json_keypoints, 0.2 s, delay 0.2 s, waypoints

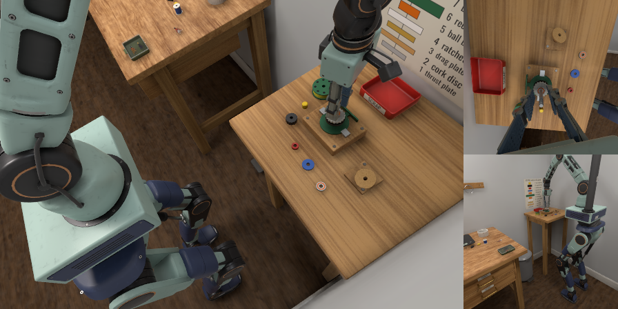R 553 -82 921, -1 0 -100, -93 -37 1, 32. Base. Camera 246 -355 1479, 8 48 -87, 85 -49 -19
{"arm": {"points": [554.0, -81.5, 1040.8, 577.6, -71.8, 920.7, 529.0, -91.2, 921.0]}, "base": [0.0, 0.0, 0.000]}

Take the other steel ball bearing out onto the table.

{"arm": {"points": [552.3, -80.9, 1028.4, 576.8, -71.7, 908.4, 528.0, -90.6, 908.4]}, "base": [-0.1, -0.1, 0.000]}
